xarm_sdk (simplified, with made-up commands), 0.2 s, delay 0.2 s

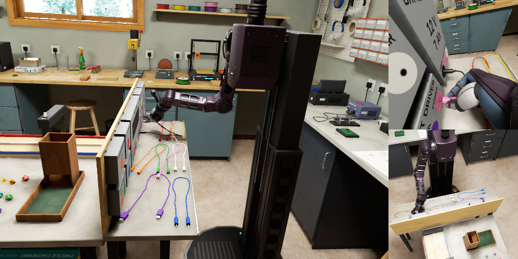R 461 -357 83, 73 6 -69, -25 -91 -34, 1, tips 7 27 105, 14 43 105, 6 38 53, -9 36 47, -18 35 43. Base. Camera 356 1063 611, -9 -92 -38, -100 8 6
arm.set_servo_cartesian([461.4, -356.7, 82.5, -153.5, -40.0, -33.0])
arm.set_gripper_position(9)
arm.move_thumb(7.2, 27.0, 105.3)
arm.move_index(14.3, 42.8, 105.4)
arm.move_middle(5.6, 38.0, 52.8)
arm.move_ring(-8.6, 36.0, 47.0)
arm.move_little(-18.4, 34.9, 43.1)
base.move(0.0, 0.0, 0.0)

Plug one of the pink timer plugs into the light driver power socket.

arm.set_servo_cartesian([457.9, -355.4, 83.2, -153.4, -40.0, -33.0])
arm.set_gripper_position(0)
arm.move_thumb(12.2, 37.4, 102.8)
arm.move_index(15.2, 33.6, 101.9)
arm.move_middle(5.5, 37.0, 54.3)
arm.move_ring(-8.6, 35.5, 48.5)
arm.move_little(-18.4, 34.9, 44.1)
